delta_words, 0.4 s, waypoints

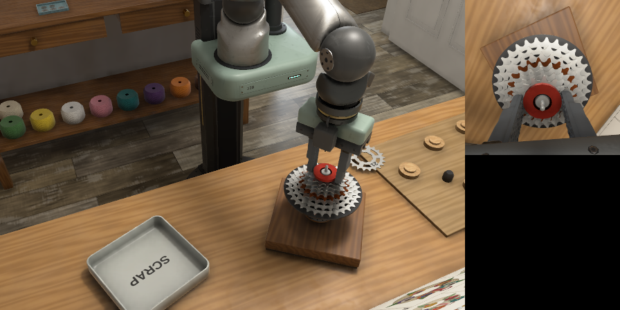R 162 560 594, 0 100 0, 83 0 -55, 42. Base. Camera 711, 0 66 75, 100 0 0

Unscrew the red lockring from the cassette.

R right 1 up 1 ccw 28 open 15 B500500500
